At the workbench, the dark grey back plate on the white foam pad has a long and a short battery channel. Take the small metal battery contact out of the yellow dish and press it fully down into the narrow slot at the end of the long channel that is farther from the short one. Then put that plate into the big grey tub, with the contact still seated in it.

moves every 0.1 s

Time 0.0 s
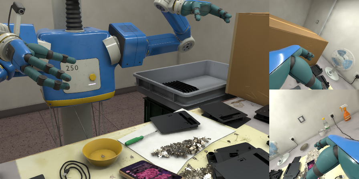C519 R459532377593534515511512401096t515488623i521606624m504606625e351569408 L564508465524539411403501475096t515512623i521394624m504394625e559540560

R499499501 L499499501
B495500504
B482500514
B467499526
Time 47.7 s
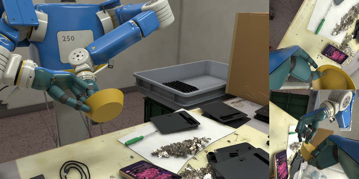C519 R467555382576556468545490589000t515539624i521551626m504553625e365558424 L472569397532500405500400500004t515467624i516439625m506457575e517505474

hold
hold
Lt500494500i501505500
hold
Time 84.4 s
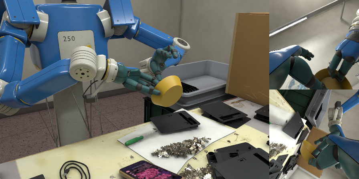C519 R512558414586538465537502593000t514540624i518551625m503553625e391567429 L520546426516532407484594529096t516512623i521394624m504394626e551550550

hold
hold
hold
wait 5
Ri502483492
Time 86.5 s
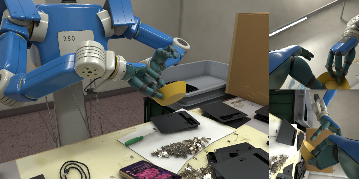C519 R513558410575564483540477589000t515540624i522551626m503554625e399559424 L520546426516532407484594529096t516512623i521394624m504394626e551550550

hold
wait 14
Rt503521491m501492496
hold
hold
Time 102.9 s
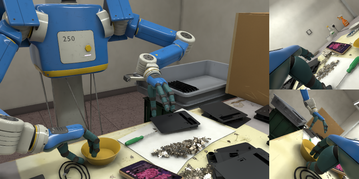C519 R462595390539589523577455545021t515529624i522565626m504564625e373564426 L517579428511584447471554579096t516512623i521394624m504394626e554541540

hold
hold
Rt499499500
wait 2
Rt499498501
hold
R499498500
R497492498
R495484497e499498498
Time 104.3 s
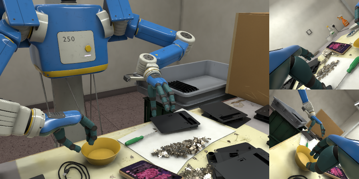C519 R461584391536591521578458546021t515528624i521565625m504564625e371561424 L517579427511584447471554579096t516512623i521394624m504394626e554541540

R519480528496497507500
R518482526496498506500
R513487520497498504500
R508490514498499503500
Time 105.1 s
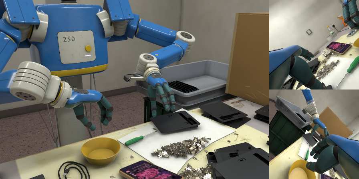C519 R469577402526595517580469551020t515529624i521565625m504564625e373558422 L517579427511584447471554579096t516512623i521394624m504394626e554541540

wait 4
Rt500495501i500506501m500497498
Rt500483503i498519503m500485486
Rt500471501i496530501m501480468
Rt501467498i495530498m502486460
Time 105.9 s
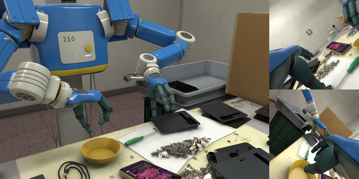C519 R469577402526595517580469551038t515513627i519584628m505549609e373558422 L517579427511584447471554579096t516512623i521394624m504394626e554541540

Rt500474496i496522495m501495466
Rt500485497m501500483
Rm500500493
hold
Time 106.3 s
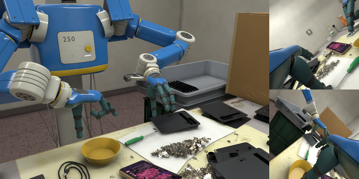C519 R469577402526595517580469551072t515488623i515606623m506544575e373558422 L517579427511584447471554579096t516512623i521394624m504394626e554541540

hold
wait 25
Rt500511501i500483500 L502499501496499498500
Ri500481497 L504500502492499495500
Rt500513500i500483492 L506500502490498493500
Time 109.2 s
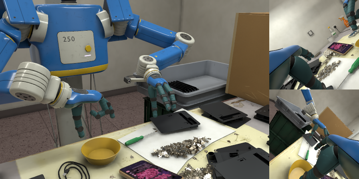C519 R469577402526595517580469551056t515496624i515591623m506544575e373558422 L518579427514581443472559576096t516512623i521394624m504394626e554543541

R501498502t501510496i501486484 L507500502489498493500e494515508
R506500507499499501500t500512489i501489487 L508500502488498492500e494515509
R512501512498499503500t500512484i501490493 L507501502488498492500e493516509
R516501516497499504500t500510486i501491498 L507501502488498492500e492517508
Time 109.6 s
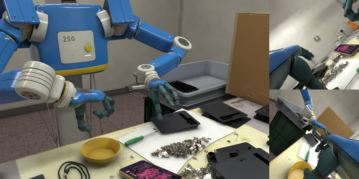C519 R471578404525595517580470552035t516510617i516576608m506544575e375558422 L521579428523570433476571566096t516512623i521394624m504394626e551549545

R518501518496499504500t501512492i501490500 L508501502488498492500e492516507
R518502519497499504500t501510497i500495500 L508501502488498492500
R518503519497499504500t501512499i500496500 L507500502488498493500
R517502518497500504500t500501500i500498499m500500499e516501500 L506500502490499493500
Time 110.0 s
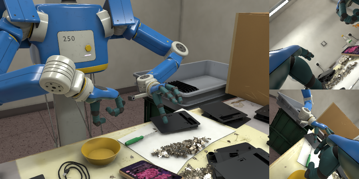C519 R479579411518598512581478554015t517525606i517566608m506544575e380557421 L525579428532553422483585551096t516512623i521394624m504394626e548556548

R517502519497500504500t500501499i501493497m500500497e517502501 L505500502491499494500
R517502519497499504500t501500500i500499500m501500500
R518502518497499503500t501503500i500500501m500500501
R518503519497499503500t501504500
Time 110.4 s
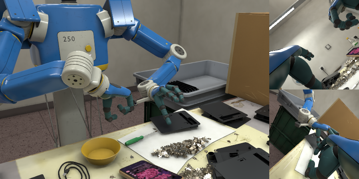C519 R486581418512599508582485556012t517527606i518564607m506544574e387557421 L527579428535545418487589543096t516512623i521394624m504394626e547558549

R517504518497499504500t500505498i501495498m500500499
R515506517497500504500t500502500i499500500m500500501
R515508517497500503500i500501501m500500501
R514510516497500503500t500499501i500503501m500500501 L499499500
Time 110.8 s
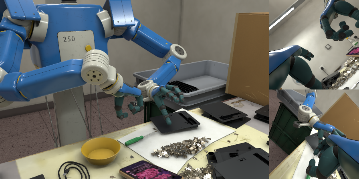C519 R493584425507600504582492557008t518530606i518563608m506543574e394556421 L527580428535545418487589544096t516512623i521394624m504394626e547558549

R514511515498500503500i500501500
R513512514498500503500
R511511513498500502500
R508509510498500502500
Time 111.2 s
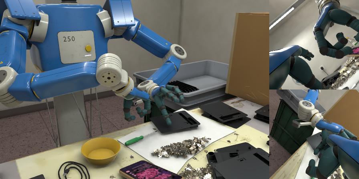C519 R499589430502600501582497557009t518530606i518564608m506543574e400557423 L527580428535545418487589544096t516512623i521394624m504394626e547559549

R505505507
R504504505499500501500
R503504505
hold
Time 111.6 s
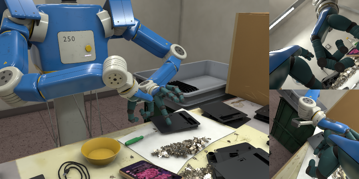C519 R501591432500600500582499557009t518530606i518564608m506543574e403557424 L527580428535545418487589544096t516512623i521394624m504394626e547559549

R500500502
hold
hold
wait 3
R498499499
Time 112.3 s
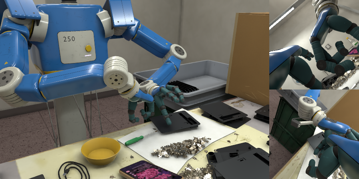C519 R502592433501600500582500557009t518530606i518564608m506543574e403557424 L527580428535545418487589544096t516512623i521394624m504394626e547559549

hold
R498499500
hold
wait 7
L502499504500497501500t500494501i500505501m500504500
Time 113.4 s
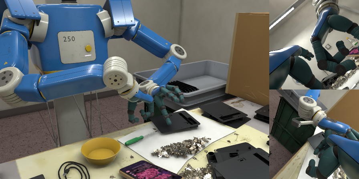C519 R501592433500600500582500557009t518530606i518564608m506543574e403557424 L527580428535545418487589544096t516512623i521394624m504394626e547559549

L505499508500493502500t500484501i500516501m500512499
L506499511500491503500t499485501m500511500
R498499501500500501500 L506499511500491503500t499488500i501512500m500512500
R498501502499503502500 L506500511500491503500t500488500i501512500m500512500
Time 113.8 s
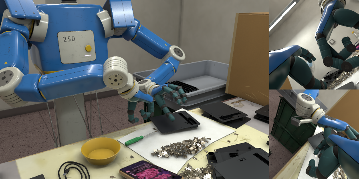C519 R501592433500600500582500557009t518530606i518564608m506543574e403557424 L530580432543547423478588542070t515495624i521412625m504408625e545560550

R498504503497506504500 L506500510500491503500t500487500i500513500m500512500
R498506503496508505500 L506500510501492503500t500487500i500512500m500512500e498503501
R499507504497508505500 L506499511501492503500t500489500i500512500m500512500e498502501
R499508504497507504500 L507499511500491503500t500491500i500512500m500512500e497503501
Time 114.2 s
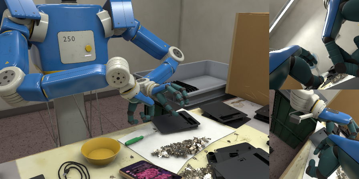C519 R501595434492600496587508548009t518530606i518564608m506543574e404557424 L534581436549550429469587539039t515480624i521428625m504424625e544562552

R500507504497506504500 L506500510500491504500t500491500i500512500m500512500
R501507503 L506500510500491504500t500491500m500512500
R502506503 L506500510501491503500t500490500i500506500m500511500
R502505502500501500500 L506499510501491503500t500497499i500504499m500501499
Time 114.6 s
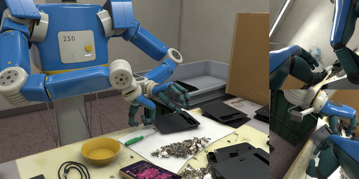C519 R502599435489599495589512544009t518530606i518564608m506543574e405557425 L537581441555553436460584536016t515469625i521439626m504438625e543564552

R502504502 L506499510500491503500t501488496i499511497m500504498
R501502501500500500500 L507499511500491503500t500497499i500503499m500502499
L507500511501492503500t501489497i500506498m500506499
L506500510501492503500t502483494i499509496m500507498
